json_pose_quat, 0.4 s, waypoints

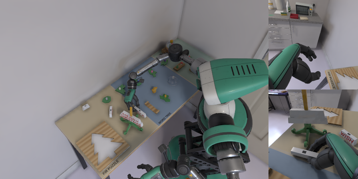R 502 -129 23, -48 39 -79, 63 78 0, 11, tips 15 32 124, 23 58 125, 6 58 125, -10 40 62, -21 39 56. L 482 369 283, 58 -41 -70, -58 -81 0, 40, tips 15 -19 124, 24 -74 125, 7 -74 125, -10 -40 66, -21 -39 60. Base. Camera 470 681 1235, 4 -63 -78, -100 -6 0
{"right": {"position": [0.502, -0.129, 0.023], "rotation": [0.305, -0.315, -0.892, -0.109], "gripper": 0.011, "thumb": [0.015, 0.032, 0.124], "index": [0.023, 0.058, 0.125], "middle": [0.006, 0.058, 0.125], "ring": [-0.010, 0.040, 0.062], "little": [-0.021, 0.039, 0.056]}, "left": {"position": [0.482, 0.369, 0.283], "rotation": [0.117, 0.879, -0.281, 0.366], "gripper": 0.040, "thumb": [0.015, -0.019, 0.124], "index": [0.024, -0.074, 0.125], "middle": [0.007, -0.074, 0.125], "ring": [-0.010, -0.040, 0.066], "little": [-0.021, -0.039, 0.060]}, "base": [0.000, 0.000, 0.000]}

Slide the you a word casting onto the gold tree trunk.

{"right": {"position": [0.503, -0.126, 0.092], "rotation": [0.306, -0.311, -0.893, -0.108], "gripper": 0.000, "thumb": [0.017, 0.053, 0.116], "index": [0.022, 0.047, 0.121], "middle": [0.006, 0.048, 0.120], "ring": [-0.010, 0.041, 0.057], "little": [-0.021, 0.041, 0.053]}, "left": {"thumb": [0.015, -0.019, 0.125], "index": [0.024, -0.075, 0.125]}}
